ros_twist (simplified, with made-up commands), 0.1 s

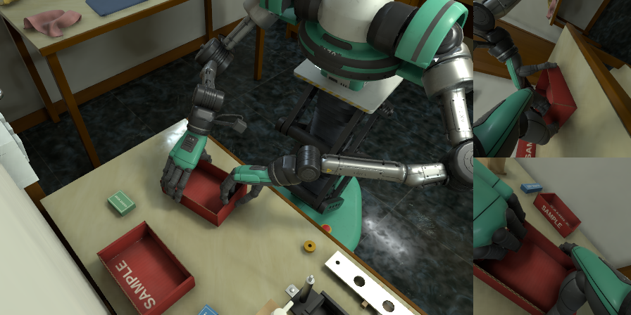R 560 -87 27, 0 0 -100, 98 20 0, 96, tips 14 -25 115, 21 124 113, 4 118 117, -12 117 115, -29 115 94. L 536 38 27, 52 -8 -85, -14 97 -18, 3, tips 15 -40 123, 21 -57 124, 4 -59 125, -13 -60 122, -28 -58 109. Base. Camera 931 392 794, -49 -44 -75, -68 74 1

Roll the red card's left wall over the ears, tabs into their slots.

right_twist: {linear: {x: 0.000, y: 0.000, z: 0.000}, angular: {x: 0.00, y: 0.00, z: 0.00}}
right_gripper: {position: 0.096}
right_thumb: {thumb_x: 0.000, thumb_y: 0.000, thumb_z: 0.000}
right_index: {index_x: 0.000, index_y: 0.000, index_z: 0.000}
right_middle: {middle_x: 0.000, middle_y: 0.000, middle_z: 0.000}
right_ring: {ring_x: 0.000, ring_y: 0.000, ring_z: 0.000}
right_little: {little_x: 0.000, little_y: 0.000, little_z: 0.000}
left_twist: {linear: {x: -0.002, y: -0.002, z: -0.045}, angular: {x: -0.04, y: 0.00, z: -0.01}}
left_gripper: {position: 0.000}
left_thumb: {thumb_x: 0.000, thumb_y: 0.000, thumb_z: 0.000}
left_index: {index_x: 0.000, index_y: 0.000, index_z: 0.000}
left_middle: {middle_x: 0.000, middle_y: 0.000, middle_z: 0.000}
left_ring: {ring_x: 0.008, ring_y: 0.017, ring_z: -0.010}
left_little: {little_x: 0.000, little_y: 0.000, little_z: 0.000}
cmd_vel: {linear: {x: 0.000, y: 0.000}, angular: {z: 0.00}}
